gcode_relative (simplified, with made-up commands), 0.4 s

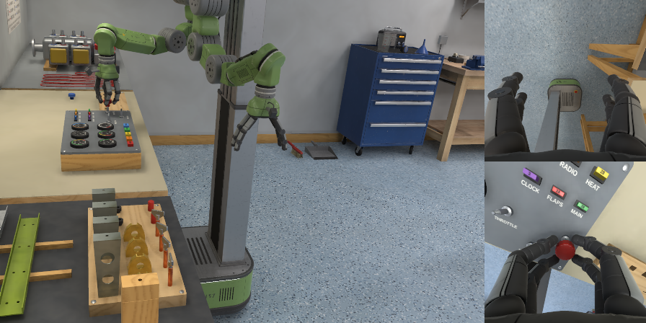R 417 -24 118, -1 0 -100, 49 -87 0, 20, tips 18 -18 147, 18 18 147, -18 18 147, -18 -18 147. L 4 633 168, 0 0 -100, 100 -3 0, 126, tips 18 74 147, 18 -74 147, -18 -74 147, -18 74 147. Base. Camera 486 1888 647, -30 -88 -37, -95 29 9

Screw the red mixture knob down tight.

T1 G91 G1 X0.0 Y0.0 Z0.0 A0.0 B0.0 C0.0 S9.0
T1 M100 (thumb) -0.1 5.3 0.0
T1 M100 (index) 0.0 -5.3 -0.1
T1 M100 (middle) 0.0 -5.4 0.0
T1 M100 (ring) 0.0 5.8 -0.1
